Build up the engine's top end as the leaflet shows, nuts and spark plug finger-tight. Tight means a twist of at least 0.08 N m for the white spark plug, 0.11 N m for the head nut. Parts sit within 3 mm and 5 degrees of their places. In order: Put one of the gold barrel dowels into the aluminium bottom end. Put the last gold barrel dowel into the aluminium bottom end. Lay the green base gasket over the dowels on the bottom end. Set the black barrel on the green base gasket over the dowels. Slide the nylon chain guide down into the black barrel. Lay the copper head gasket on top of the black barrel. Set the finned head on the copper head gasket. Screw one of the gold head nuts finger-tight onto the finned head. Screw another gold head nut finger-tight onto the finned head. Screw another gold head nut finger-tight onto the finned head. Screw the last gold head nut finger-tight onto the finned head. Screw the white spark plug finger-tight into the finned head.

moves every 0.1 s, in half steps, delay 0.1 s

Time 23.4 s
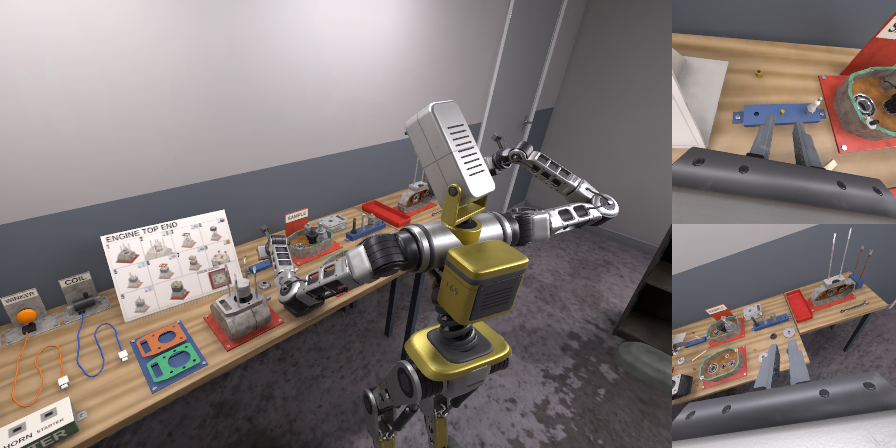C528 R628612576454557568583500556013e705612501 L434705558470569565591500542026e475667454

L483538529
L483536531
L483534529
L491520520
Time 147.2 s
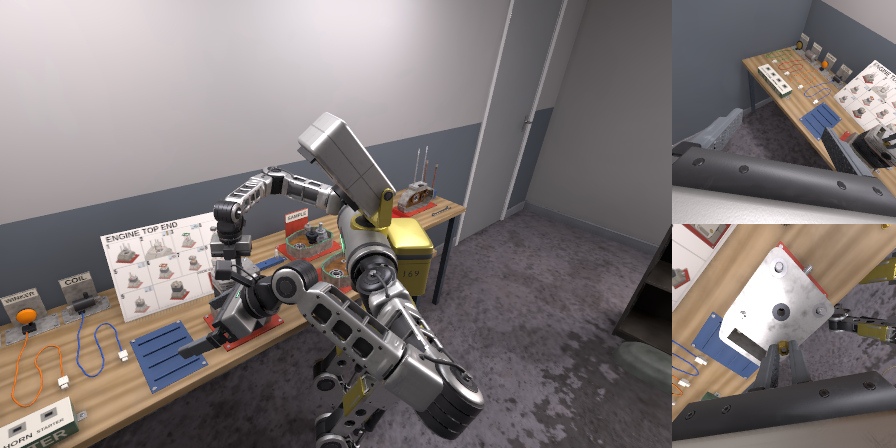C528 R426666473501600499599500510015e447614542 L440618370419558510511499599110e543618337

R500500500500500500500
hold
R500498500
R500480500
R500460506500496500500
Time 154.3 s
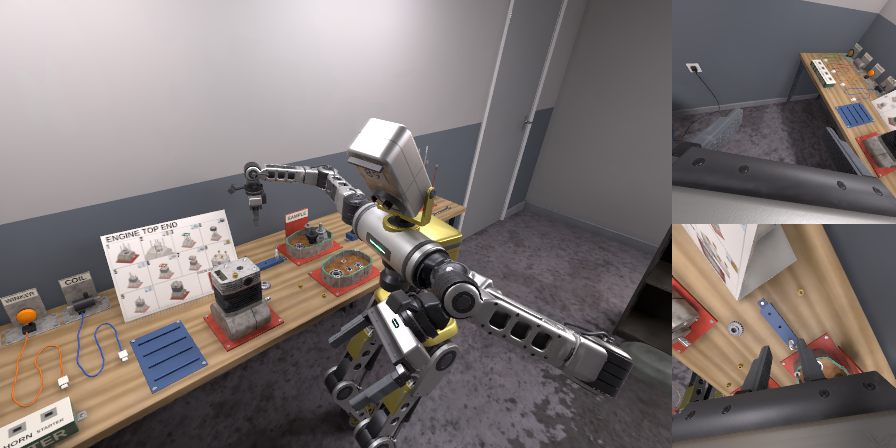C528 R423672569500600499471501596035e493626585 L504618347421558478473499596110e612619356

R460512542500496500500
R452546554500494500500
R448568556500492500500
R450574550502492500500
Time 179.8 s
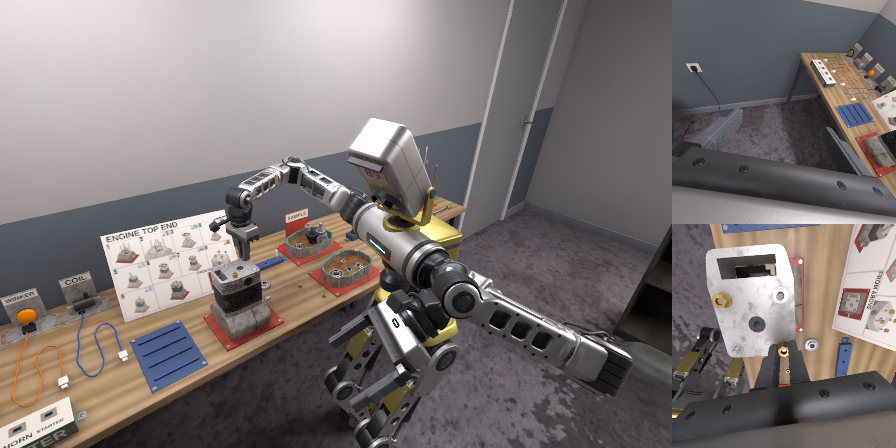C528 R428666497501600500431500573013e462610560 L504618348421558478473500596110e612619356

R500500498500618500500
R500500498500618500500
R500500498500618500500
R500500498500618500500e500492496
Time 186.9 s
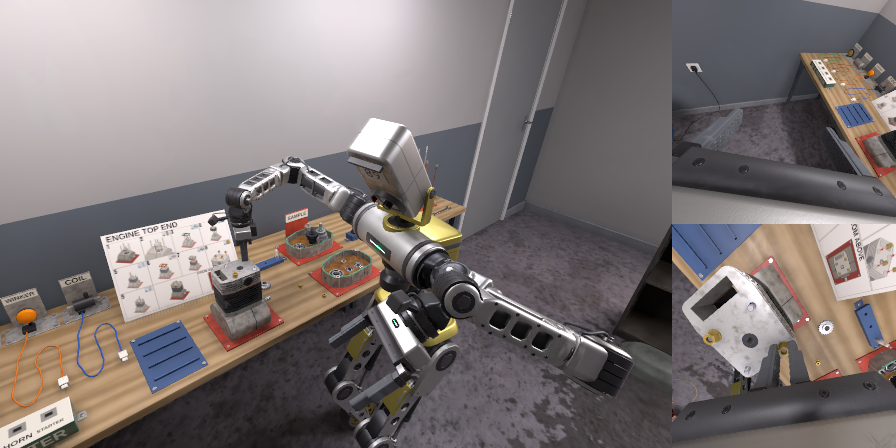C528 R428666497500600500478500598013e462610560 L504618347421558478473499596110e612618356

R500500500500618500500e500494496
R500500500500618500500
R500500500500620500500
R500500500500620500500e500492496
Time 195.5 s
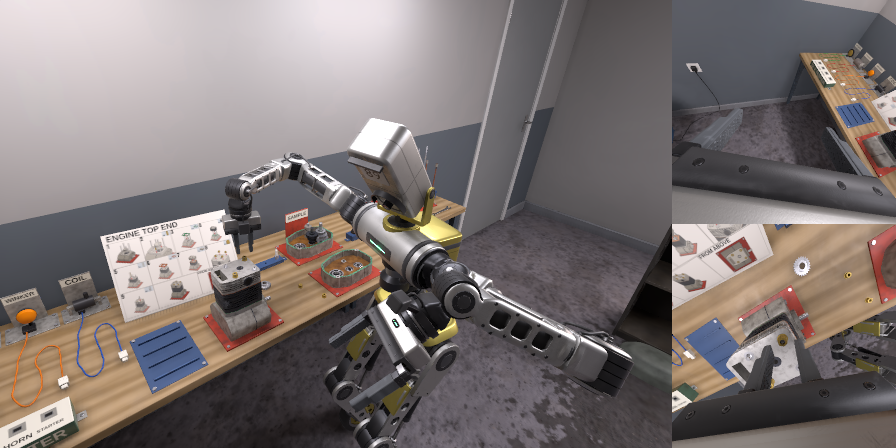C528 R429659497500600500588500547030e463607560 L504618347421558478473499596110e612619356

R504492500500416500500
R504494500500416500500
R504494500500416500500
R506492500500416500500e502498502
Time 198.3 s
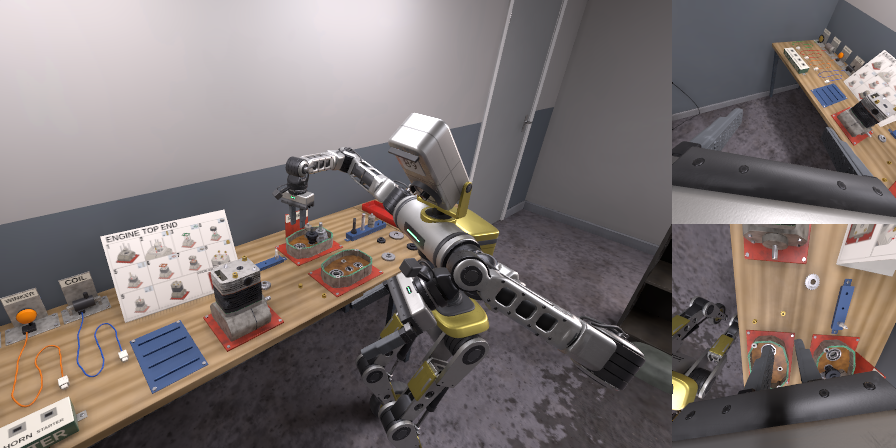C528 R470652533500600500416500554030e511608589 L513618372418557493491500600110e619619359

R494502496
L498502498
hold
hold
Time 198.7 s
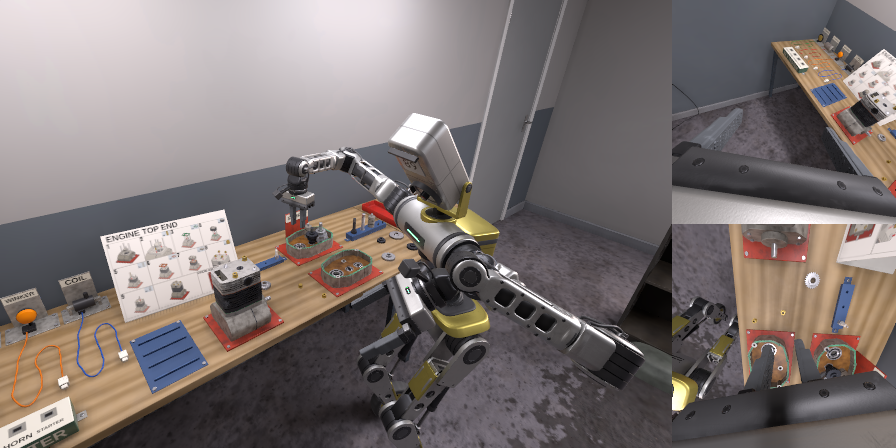C528 R469653532500600500416500554030e512608590 L512618372418558493491499600110e620619360

R500500500
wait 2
R500528500500492500505
R500558500500482500500
R502580502500476500500
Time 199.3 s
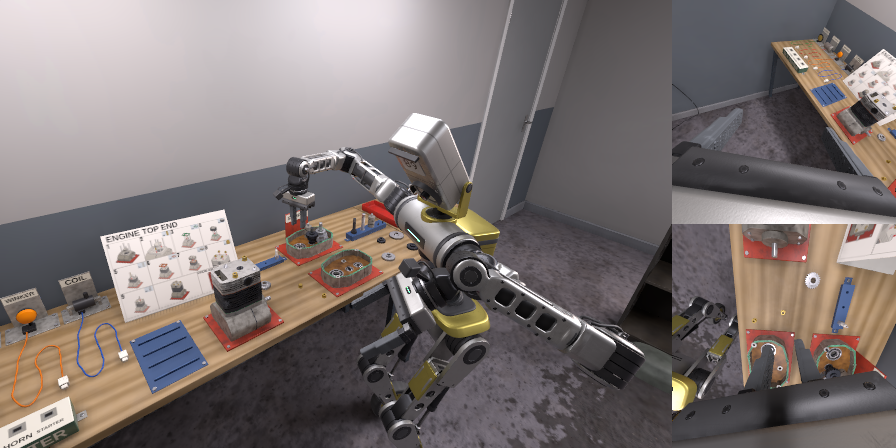C528 R469655532500600500415500552035e512609590 L512618372418558493491499600110e620619360

R502590502500472500500
R502596502500468500500
R502598502500468500500
R502598500500470500500e494520500
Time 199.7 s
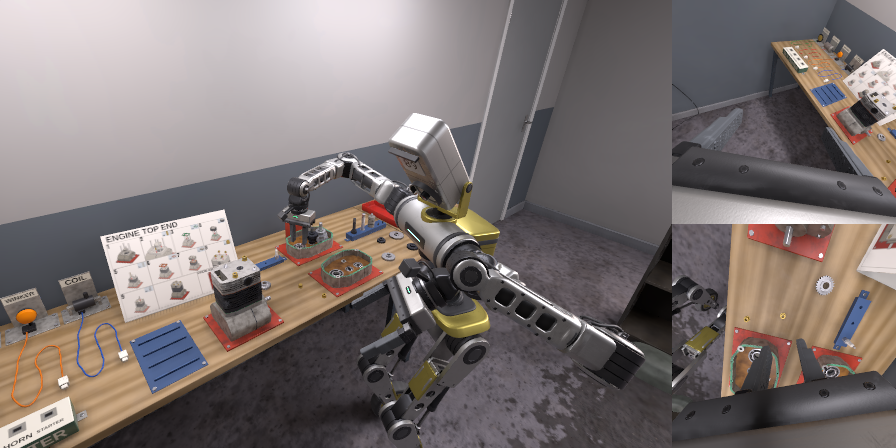C528 R470673533500600501406500534035e511615591 L512618372419558493491499600110e620619360

R500596500500472500500e490518496
R500594500500476500500e488518494
R502594502500484500500e486520491
R500580502500492502500e486518489
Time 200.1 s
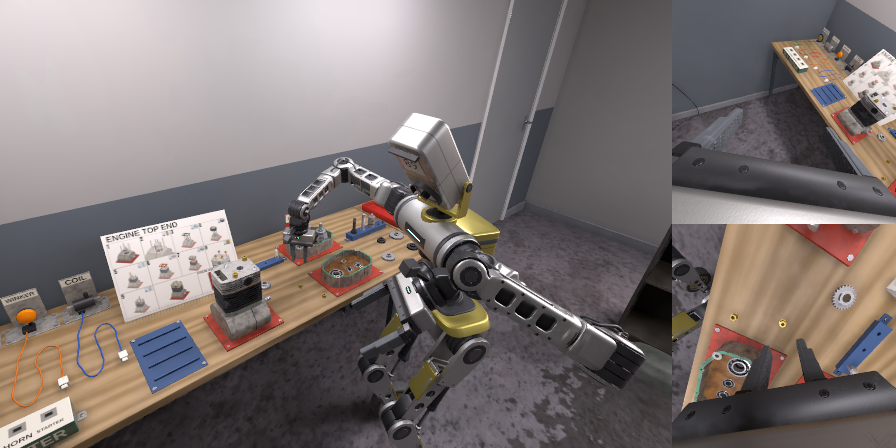C528 R470694533501600501401501514035e509620590 L512618372418558493491499600110e620618360

R500560500e487514487
R500532500
R500510500498500500500
hold
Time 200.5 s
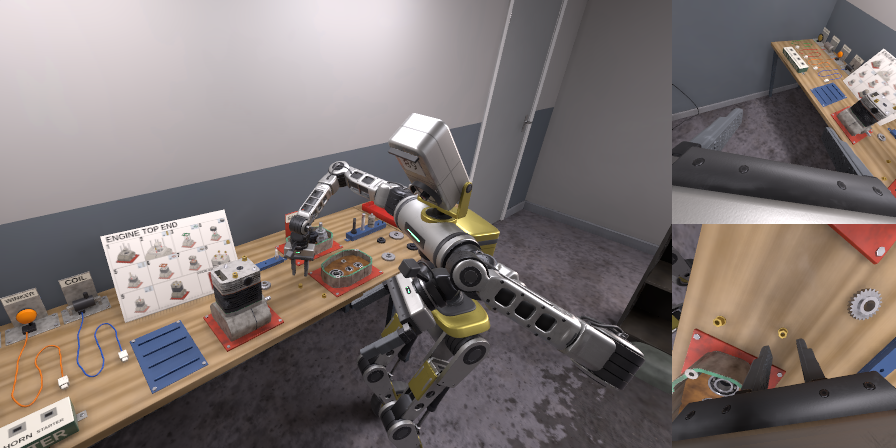C528 R470708533500600501400500510035e506623588 L512619372419558493491499600110e620619360

hold
hold
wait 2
R498498498
hold
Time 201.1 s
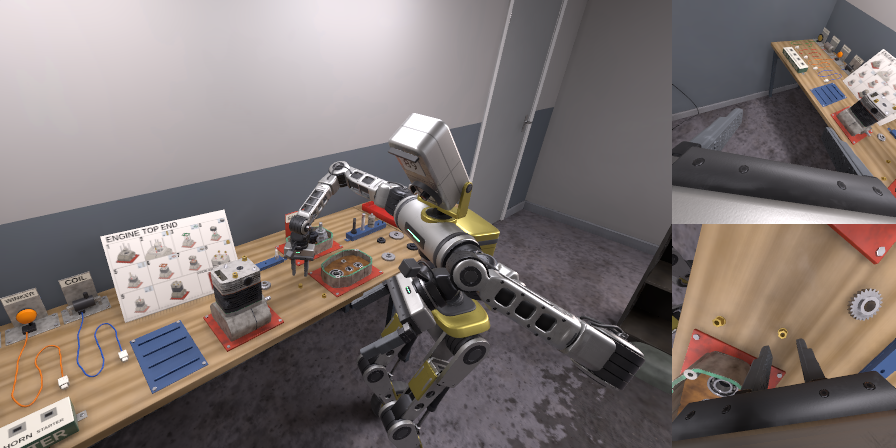C528 R470708533500600500400500510035e507623588 L512618372418558493491499600110e620619360

hold
hold
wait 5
R502512500500516500495
R502524500500530500500
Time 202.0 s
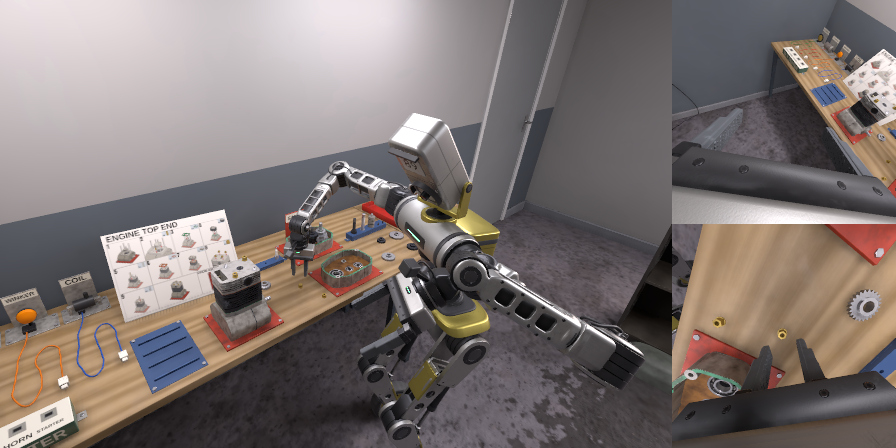C528 R470708533500600500401500511034e506623588 L512618372418558493491499600110e620619360

R502530500500536500500
R502530500500538500500e496520498
R504530500500538500500e496520498
R502530500500534500500e496514496
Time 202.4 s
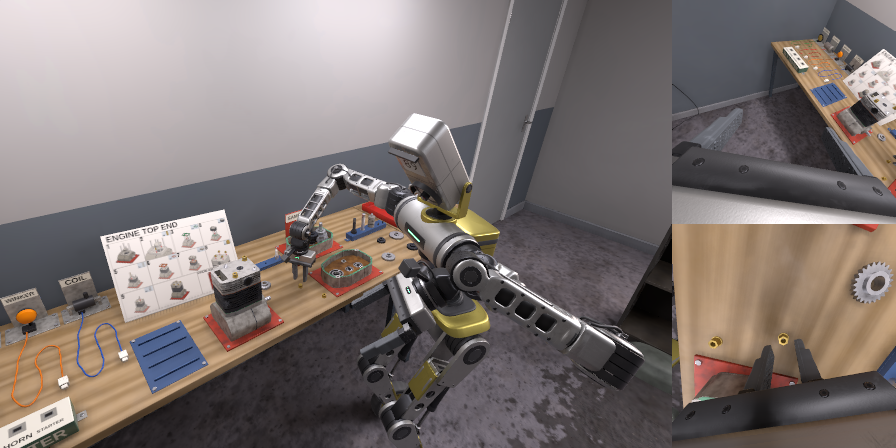C528 R471714533500600500407500537030e505625587 L512619372419558493491499600110e620619360

R500532500500522500500e494512492
R500536500
R500524500
hold
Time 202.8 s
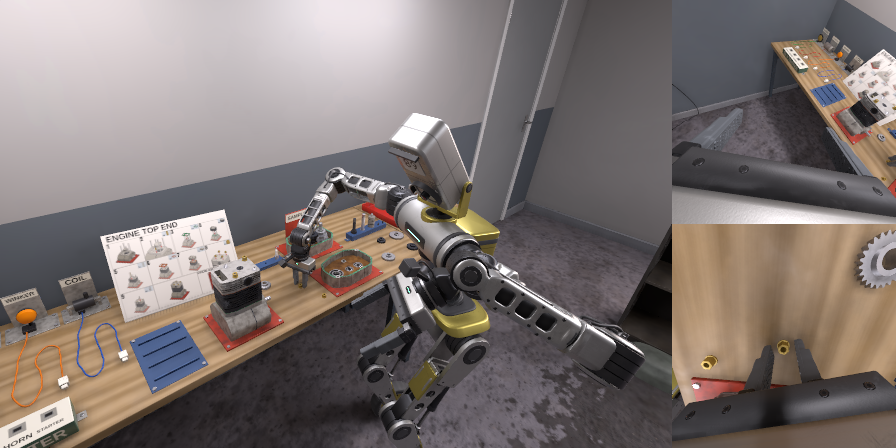C528 R471721533500600500413500550030e504629585 L512618372418557493491499600110e620619360

R500500500
hold
R500500500500500500470
hold
hold
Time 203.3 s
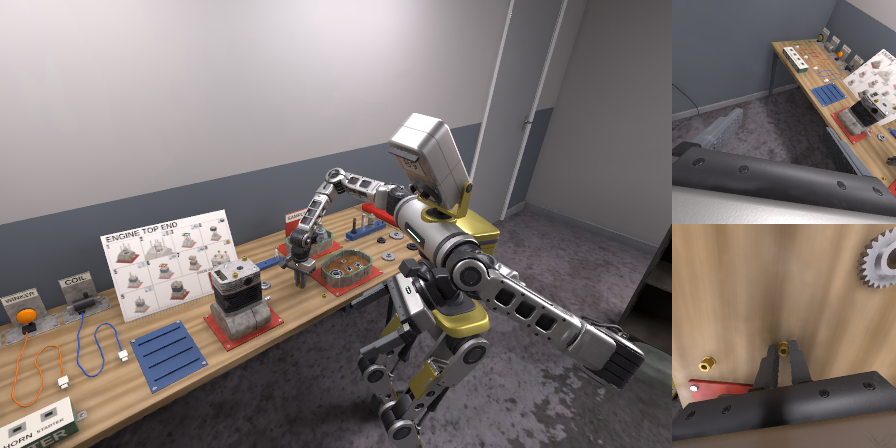C528 R471721533500600500413500549013e504629585 L512618372419558493491499600110e620619360

hold
hold
hold
R500486500
R500466498500496500500
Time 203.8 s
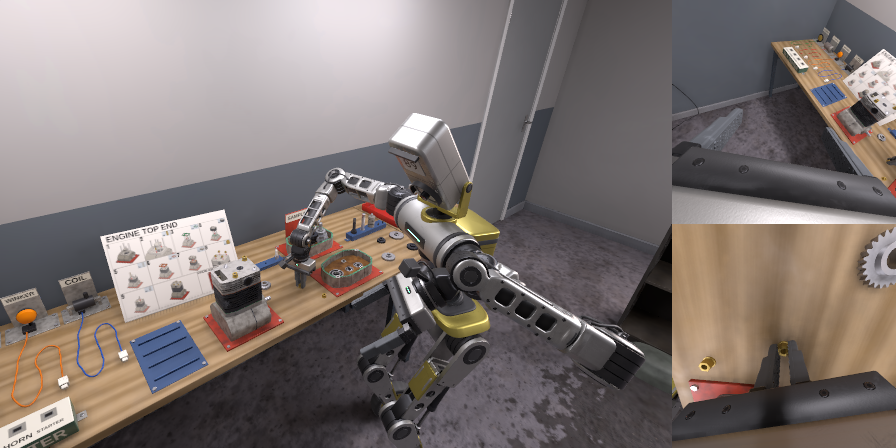C528 R471721533500600500413500549013e504629585 L512618372419558493491499600110e620619360

R494438490500472500500
R489418482500446500500
R481406469500428500500
R476402461500418500500
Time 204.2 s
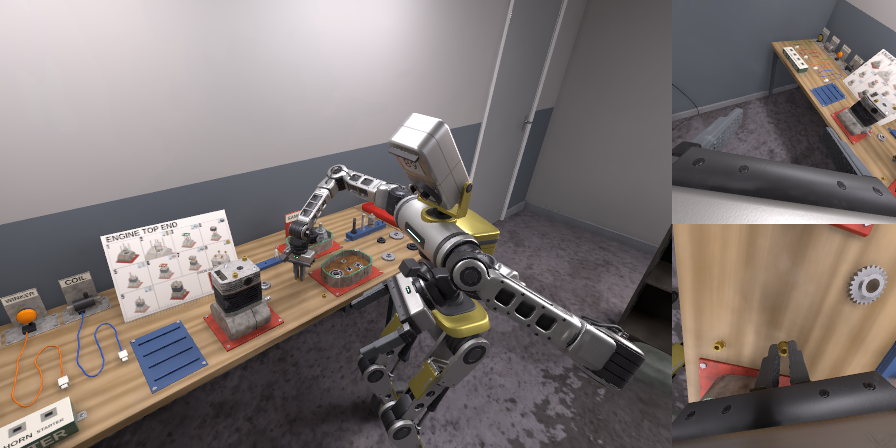C528 R470709531500600500405500531013e505625587 L512618372418558493491499600110e620619360

R474406455500412500500e477460469
R472412453502412498500e475464467
R472418451502412500500e474468461
R470424449500410500500e474470457
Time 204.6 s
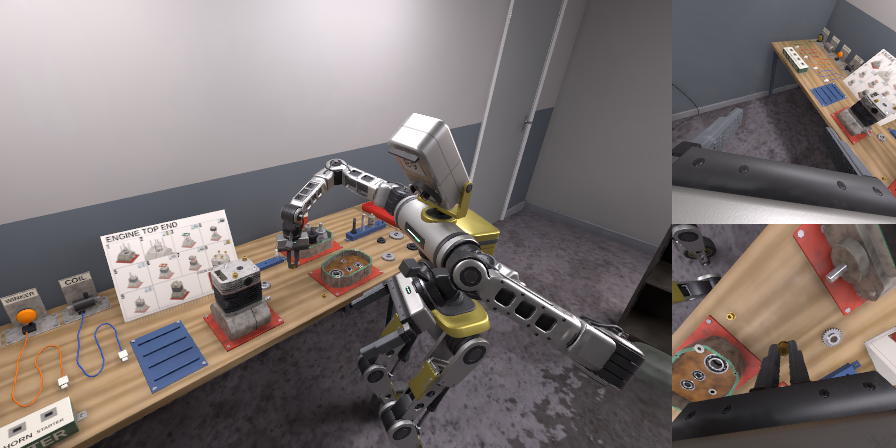C528 R464689522500600500405500469013e501618581 L512618372418558493491499600110e620619360

R468428447500410500500e474470453
R468430445500412498500
R464434440500412500500
R463440436500410500500
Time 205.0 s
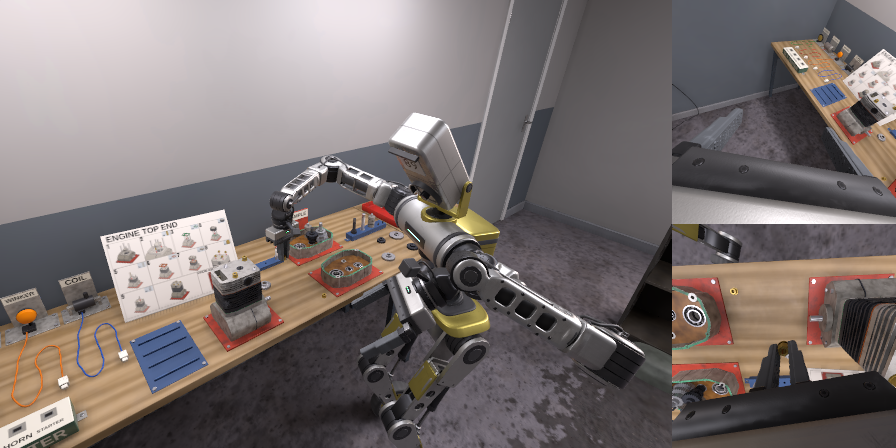C528 R457673511500600500444501417013e495612571 L512618372418558493491499600110e620618360

R459446430500410500500
R455454424500410500500
R451466418500412500500
R450478414500414500500
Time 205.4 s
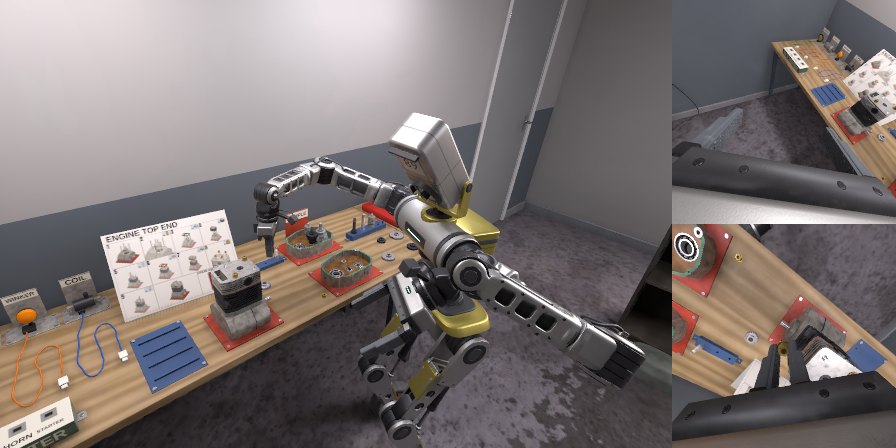C528 R448661496501600501507500400013e489609555 L512618372419558493491500600110e620618360

R455498426498426502500
R466512445498444502500
R481512473500468502500
R492506492
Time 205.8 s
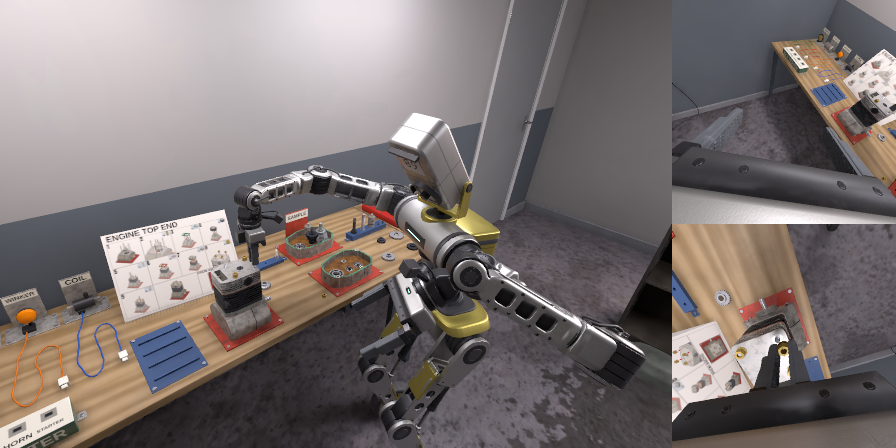C528 R439660480501600500557500418013e485610535 L512618372419558493491500600110e620618360

hold
R500500500
hold
hold
hold
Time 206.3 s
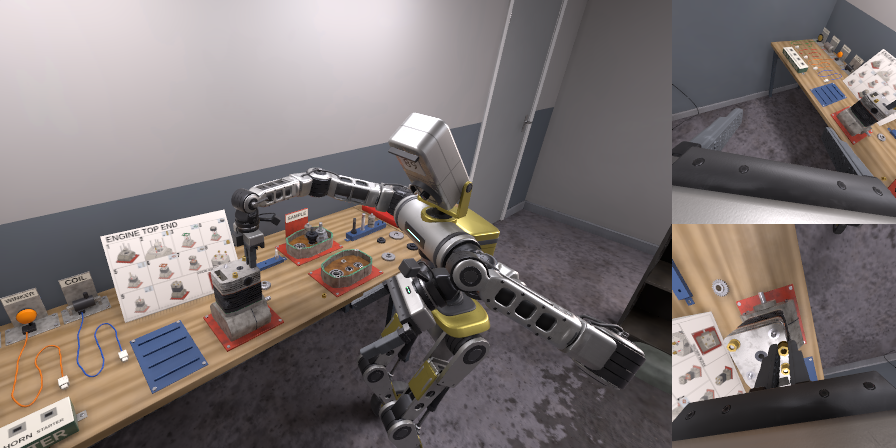C528 R438660479500600500561500421013e485611533 L512618372418558493491499600110e620618360

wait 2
R503504518e501494520
R507508532498500500500
R505506526
R502502510
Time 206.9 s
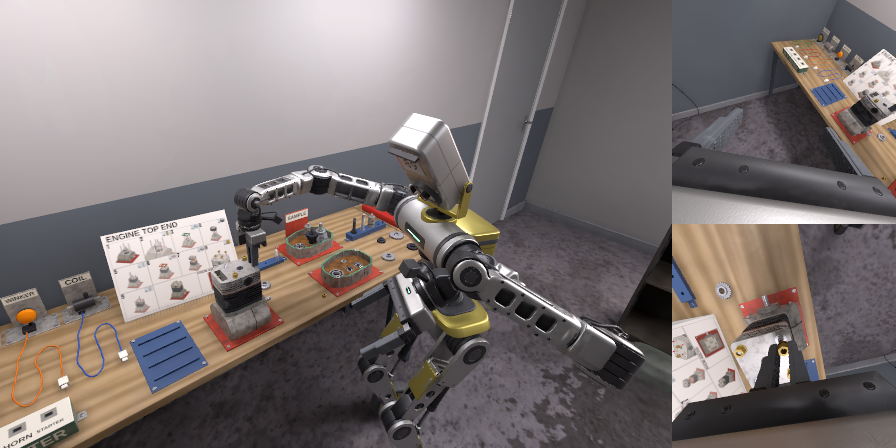C528 R439661484500600500561500421013e485610537 L512618372419558493491499600110e620619360

hold
hold
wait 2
R498506498
R498512498
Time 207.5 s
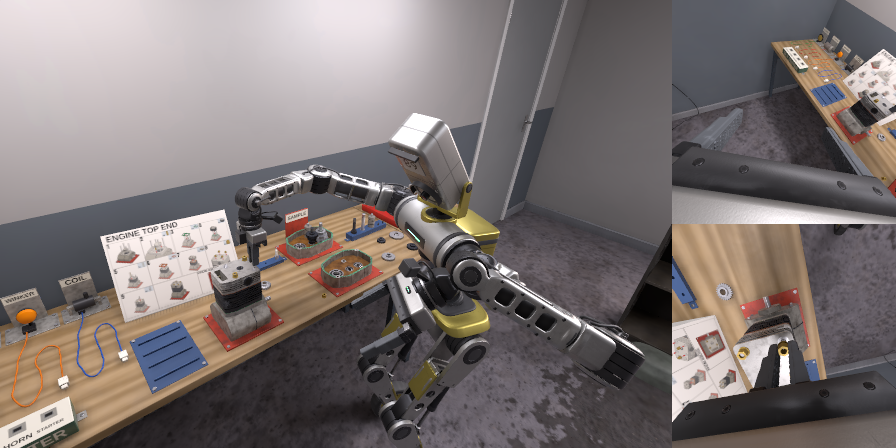C528 R439661484500600500561500421013e485610539 L512618372418558493491499600110e620619360

R498518500
R500520502
R500514502
hold
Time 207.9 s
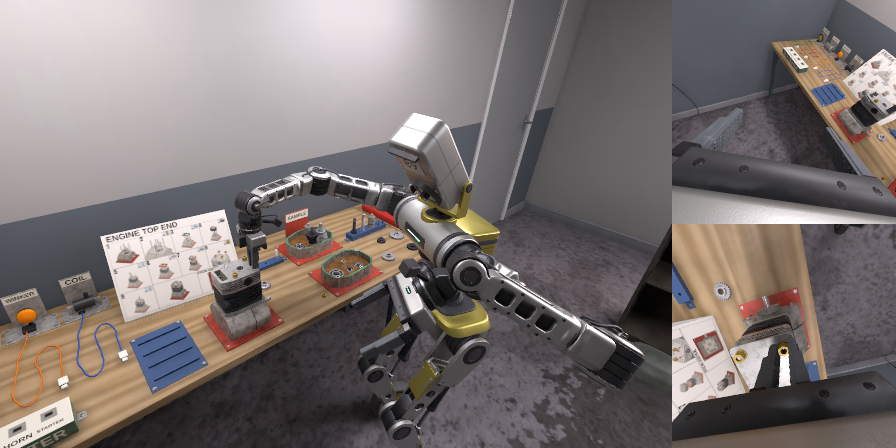C528 R438665484500600500561500421013e485612539 L512618372418558493491499600110e620619360

hold
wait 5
R500502502502546500500
R500500502502594500500
R500500502500612500500
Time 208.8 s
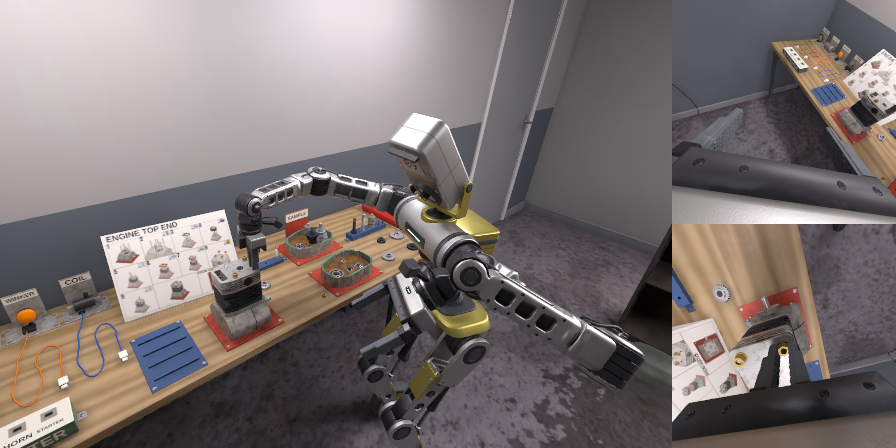C528 R438665484500600500550500414013e485612539 L512618372418558493491499600110e620619360

R500500502500612500500
R500500500500614500500e502490498
R500500500500614500500
R500500500500614500500
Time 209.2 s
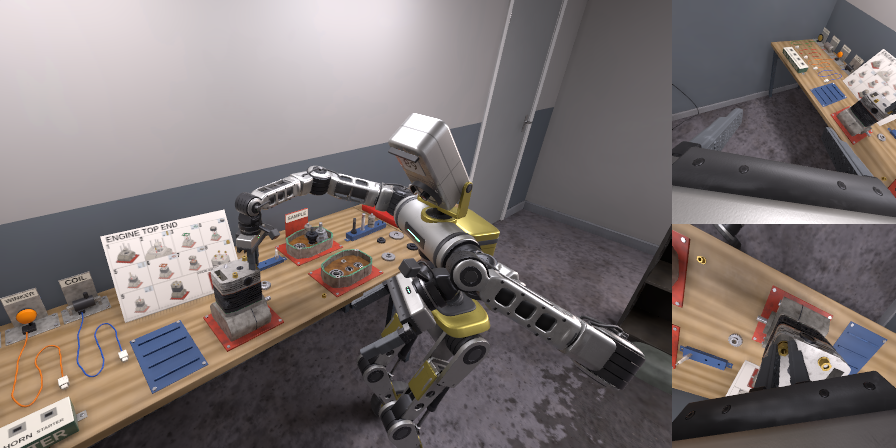C528 R438665484500600500470500405013e485611539 L512618372418558493491499600110e620619360

R500500500500614500500
R500500500500614500500e502488496
R500500500500612500500
R498500500500612500500
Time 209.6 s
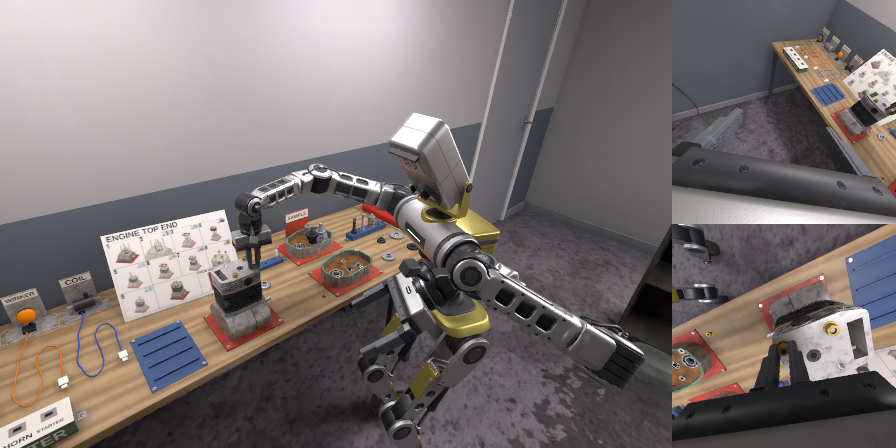C528 R438666484500600500409500459013e486609538 L512618372418558493491499600110e620619360

R498500498500614500500
R498500498500614500500
R498500498500614502500
R498500498500614502500e504484496
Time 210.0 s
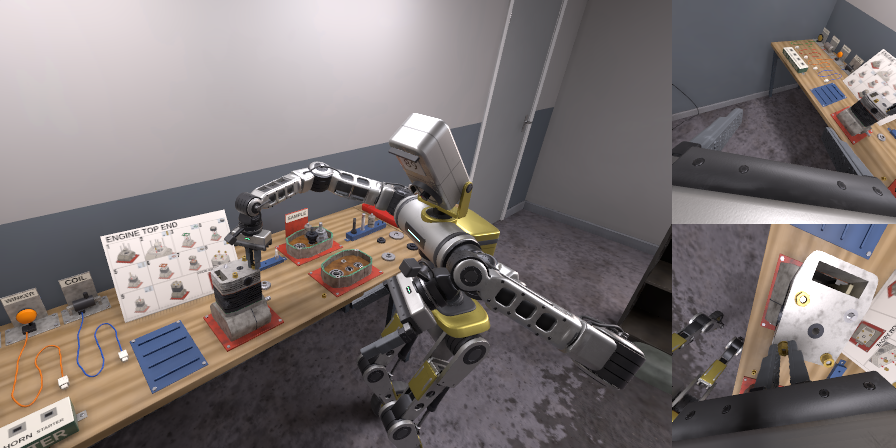C528 R439666484501600500408500540013e486608538 L512618372418558493491500600110e620619360

R496500500500614502500
R496500500500614502500
R496500500500614500500
R496500500500614500500
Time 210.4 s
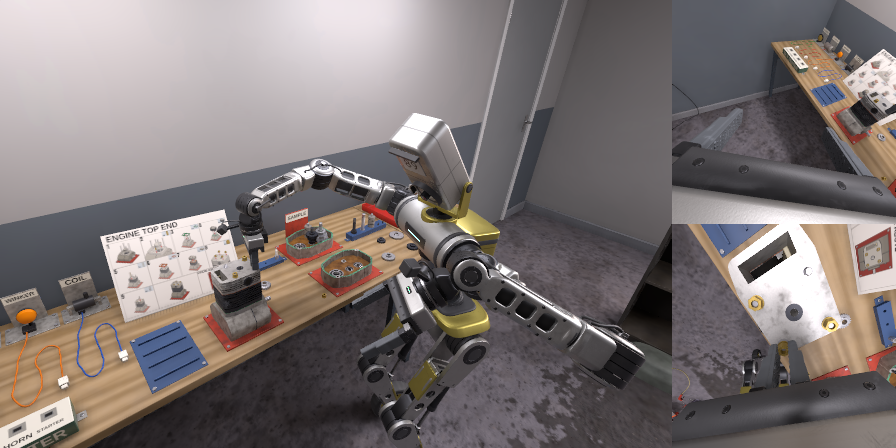C528 R439666484500600500468500595013e487605537 L512618372418557493491499600110e620619360

R496500500500614502500
R496500500502614502500
R496500500502614500500e508482490
R496500502500614500500
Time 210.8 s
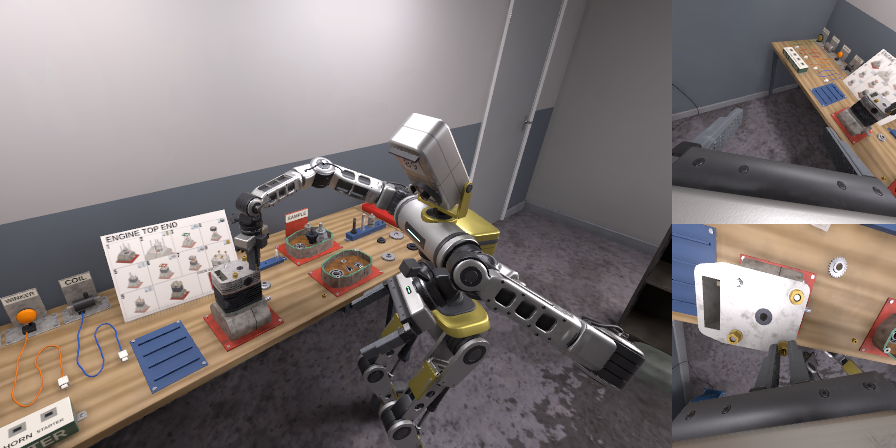C528 R439666484500600500549500587013e487603537 L512618372418558493491499600110e620619360

R496500502500614500500
R496500502502614500500
R498500502502614500500
R498500502500614500500
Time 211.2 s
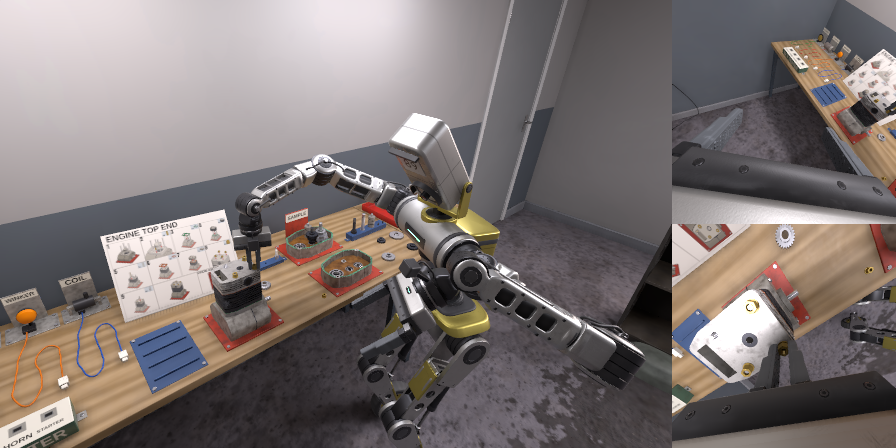C528 R439666484500600500598500521013e488600535 L512618372418558493491499600110e620619360

R498500502500606500500
R498500502500566500500
R498500502500524500500
hold
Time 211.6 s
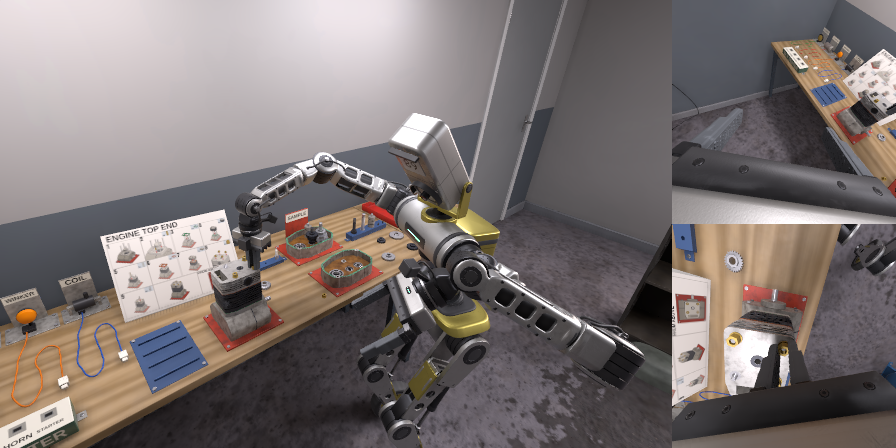C528 R438666484500600500588500453013e489598534 L512618372418558493491499600110e620619360

hold
R500500502500500500510
hold
hold
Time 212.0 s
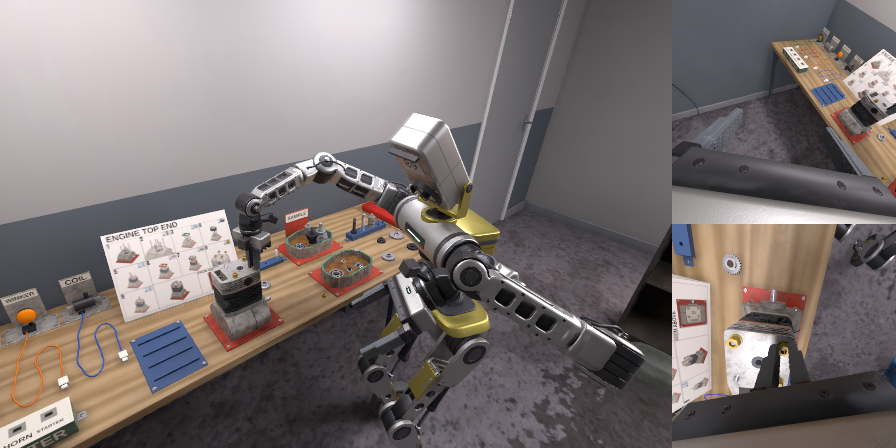C528 R438666484500600500587500451014e489598534 L512618372418558493491499600110e620619360

hold
R500500498500474500500
R500500500500428500500
R500500500500394500500
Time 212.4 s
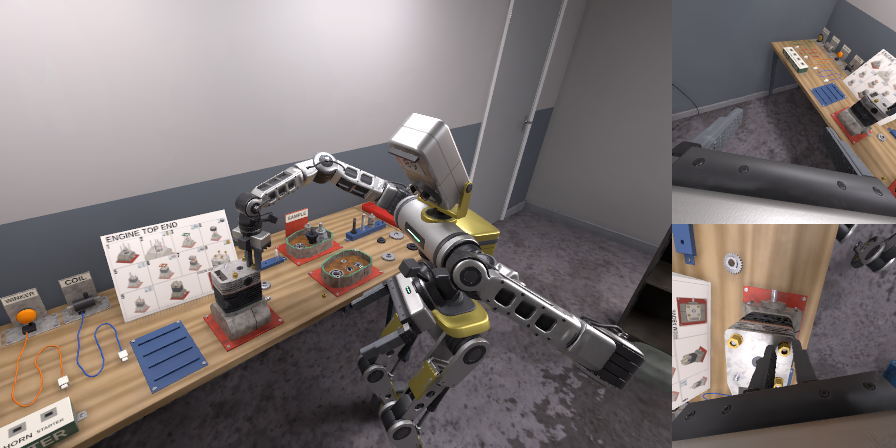C528 R438666484500600500591500458023e489598534 L512618372418558493491499600110e620619360

R500500500500382500500e496508504
R500500500500382500500
R500500500500382502500
R500502500500382500500
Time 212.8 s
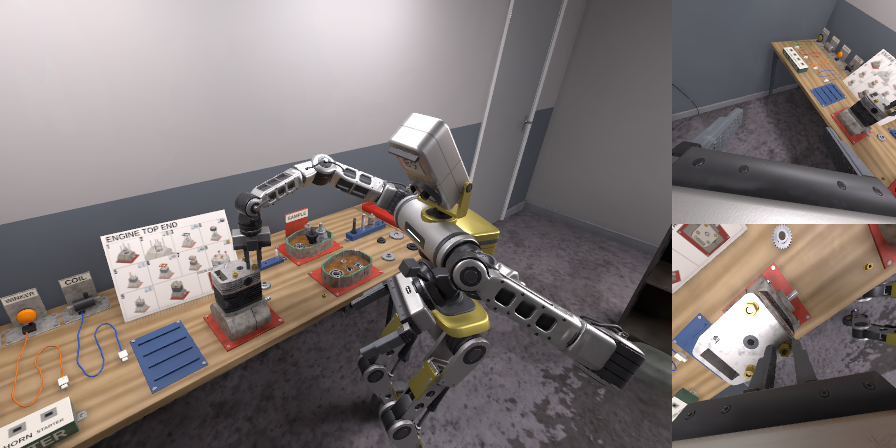C528 R438666484500600500593500537023e488600535 L512618372418557493491499600110e620618360

R500500500500382500500
R500500500500382500500
R500500500500382500500
R500500500500382500500
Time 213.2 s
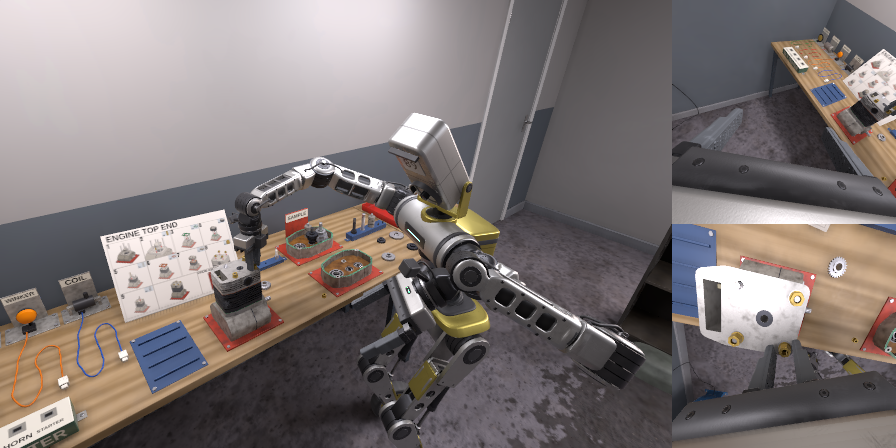C528 R438666484500600500531500595023e487604537 L512618372418558493491499600110e620618360

R500500500500382502500
R500500500500382502500e498506504
R500500500500382500500
R500500500500382500500
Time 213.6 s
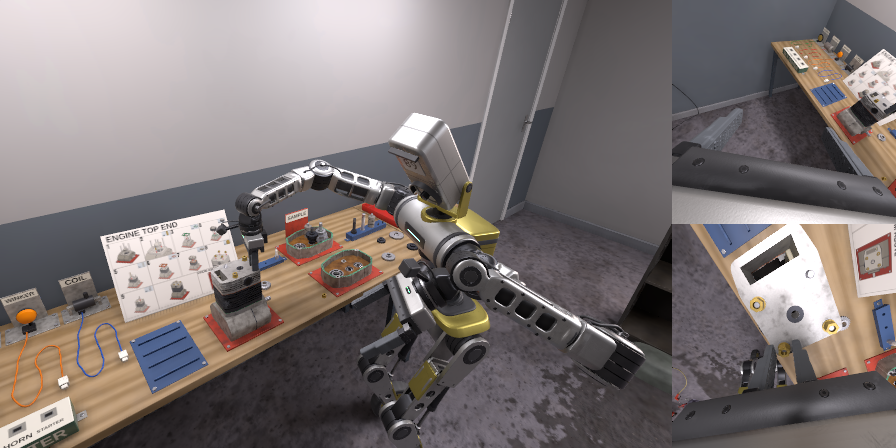C528 R438666484500600500447500585023e486606538 L512618372419558493491499600110e620618360

R500500500500382500500
R500500500500382500500
R500500500500382500500
R500500500500382500500e500504502
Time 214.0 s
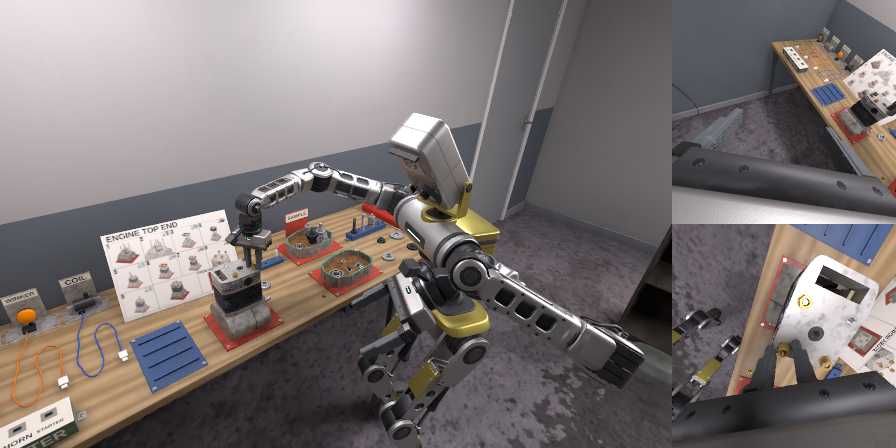C528 R438666484500600500401500514023e486608538 L512618372418558493491499600110e620618360

R500500500500382500500
R500500500500382500500
R500500500500382500500
R500500500500382500500
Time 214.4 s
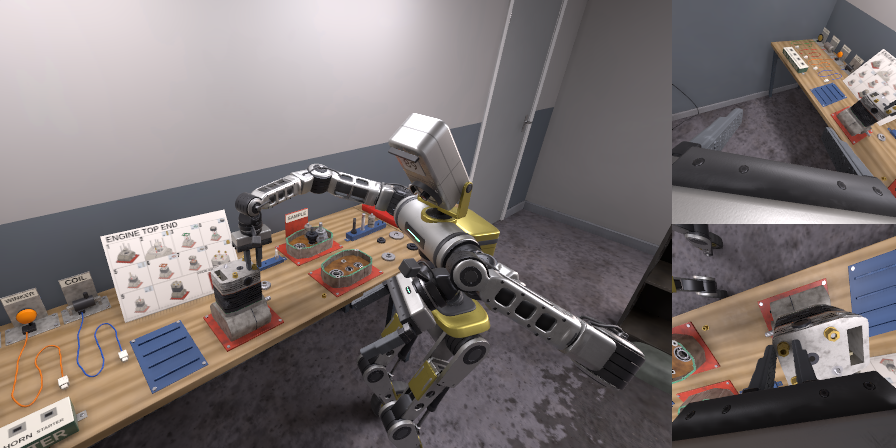C528 R438666484500600500426500433023e486610539 L512618372419558493491499600110e620619360

R500502500500382500500
R500500500500408500500
R500500500500454500500
hold
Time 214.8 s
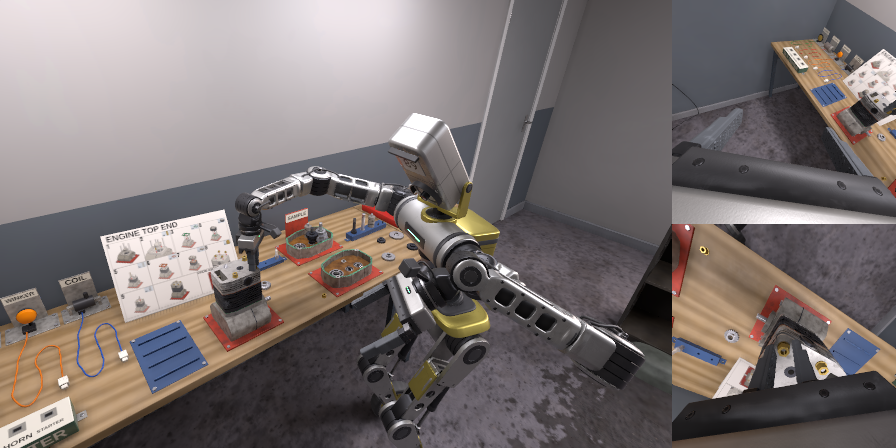C528 R438666484500600500496500400023e485612539 L512618372418558493491499600110e620619360

hold
R500500500500500500500
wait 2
R500500500500500500477
hold
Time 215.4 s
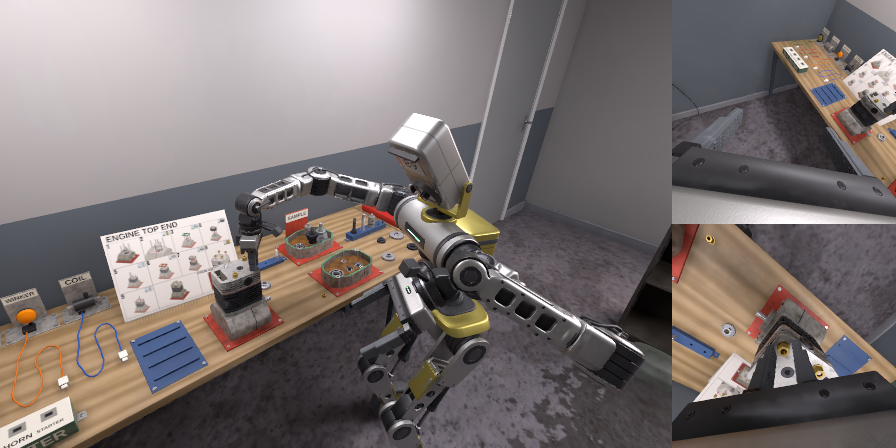C528 R438666484500600500502500400023e485612539 L512618372418558493491499600110e620619360

hold
hold
R500500500500526500500e502490498
R500500500500572500500
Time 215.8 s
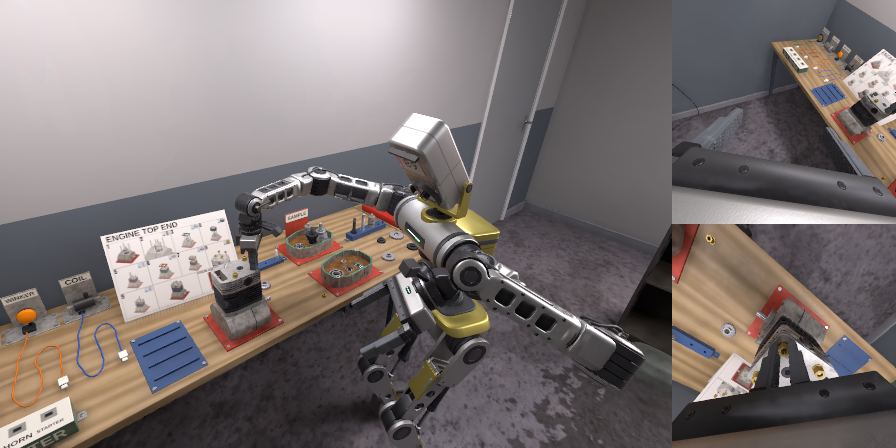C528 R438666484500600500500500400013e485612539 L512618372419558493491499600110e620619360

R500500500500606500500
R500500498500616500500
R500500498500618500500
R500500498500618500500
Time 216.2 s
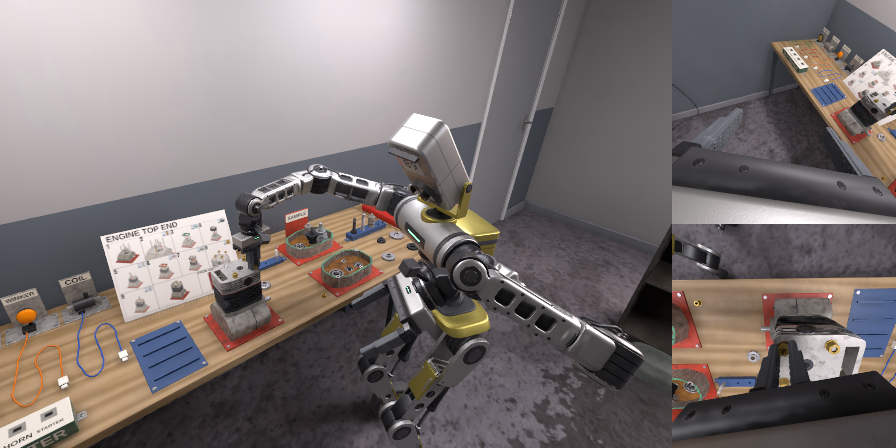C528 R438666484500600500431500427013e486610539 L512618372419558493491499600110e620619360

R500500498500618500500
R500500498500618500500e502488496
R500500498500618500500
R498500498500618500500
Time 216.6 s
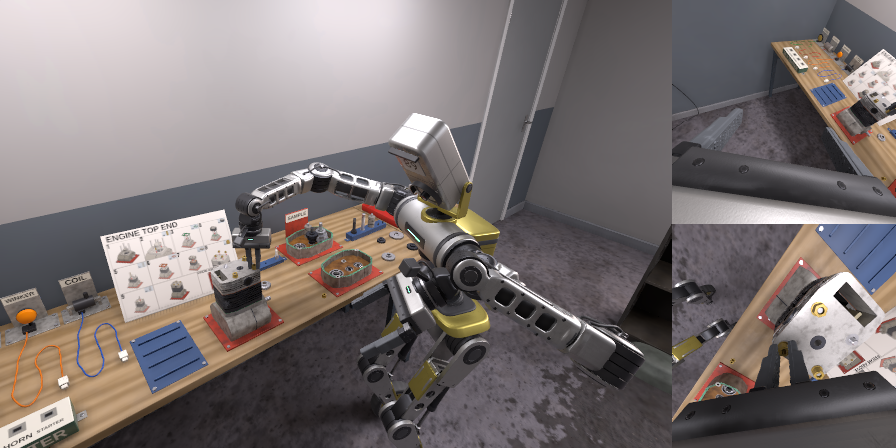C528 R439666484500600500400500506013e486609538 L512618372418557493491499600110e620619360

R498500498500618500500
R498500498500618500500
R498500498500618500500e504484494
R498500498500618500500
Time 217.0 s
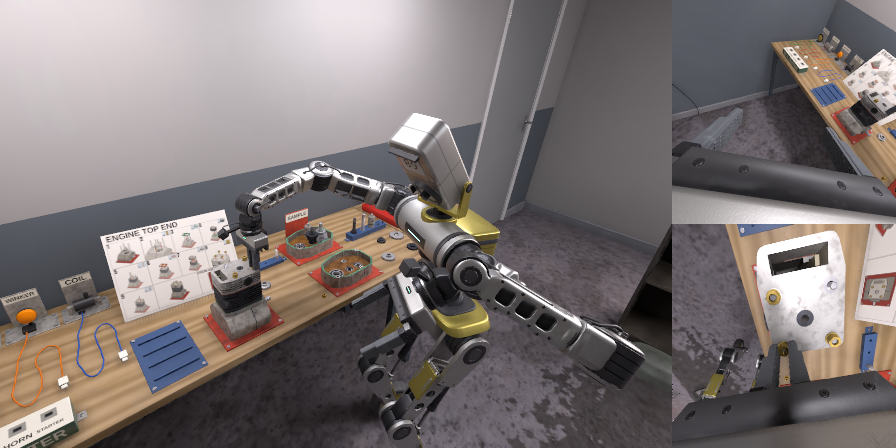C528 R439666484500600500440500580013e486607538 L512618372418557493491500600110e620619360

R498500498500618502500
R498500498500618502500
R498500498500618500500
R498500498500618500500
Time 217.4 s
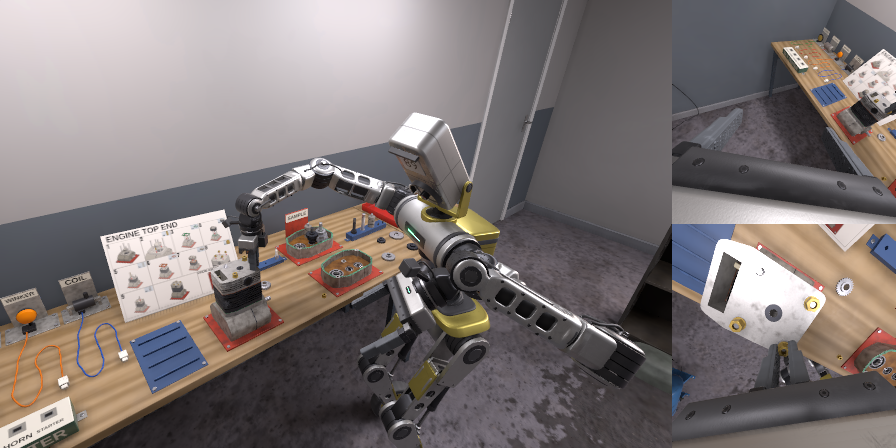C528 R439666484500600500523500597013e487604537 L512618372418558493491500600110e620618360

R498500498500618502500
R498500498500618500500e506482488
R498500500500618500500
R498500500500618500500
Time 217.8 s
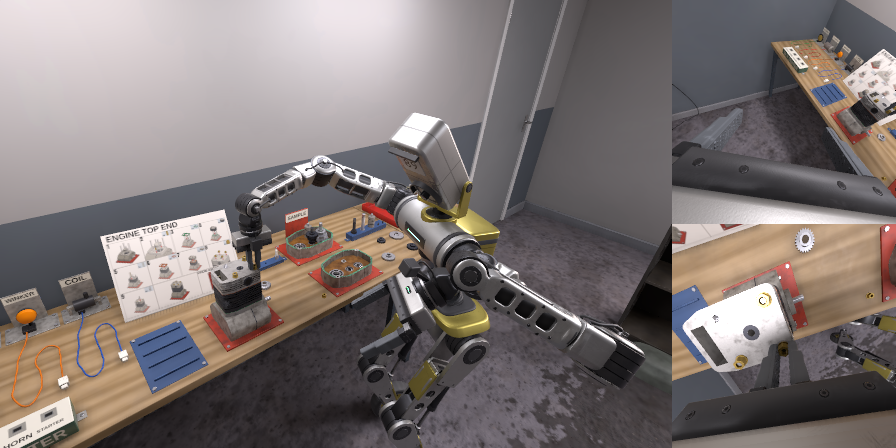C528 R439666484500600500589500545013e488601535 L512618372419558493491500600110e620618360

R498500500500618500500
R498500500500618500500
R498500500500592500500
R498500500500546500500
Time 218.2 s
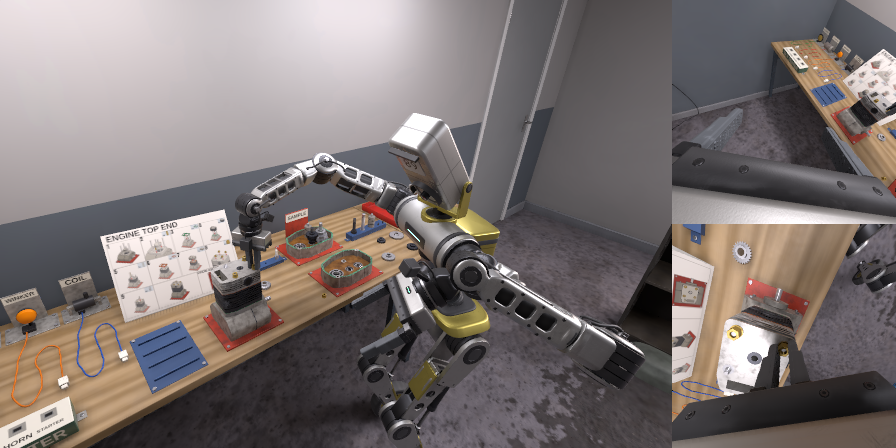C528 R439666484500600500593500463013e489599534 L512618372418558493491499600110e620619360

hold
hold
R500500500500500500510
hold
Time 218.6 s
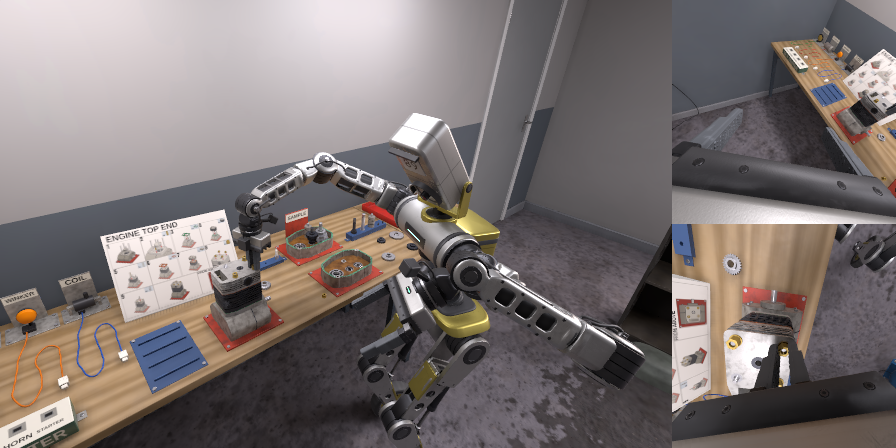C528 R439666484500600500588500452013e489598533 L512618372418558493491499600110e620619360

hold
R500500500
R500500500500490500500
R500500500500450500500
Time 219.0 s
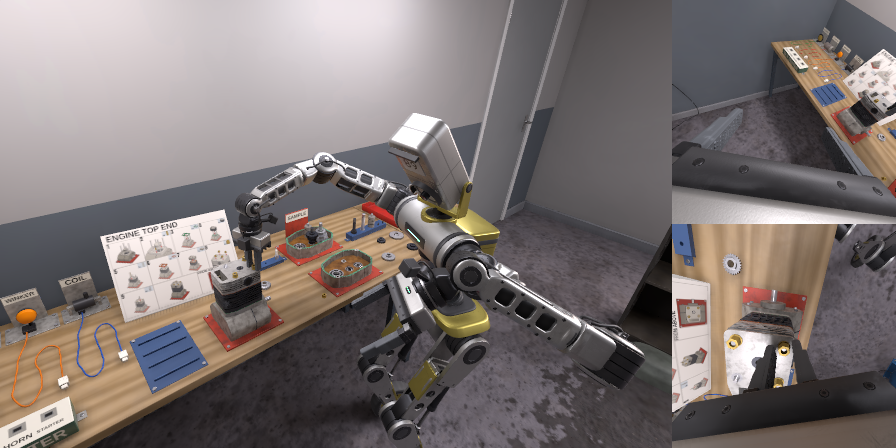C528 R438666484500600500588500453023e489598533 L512618372418558493491499600110e620619360

R500500500500408500500
R500500500500386500500
R500500500500382500500
R500500500500382500500
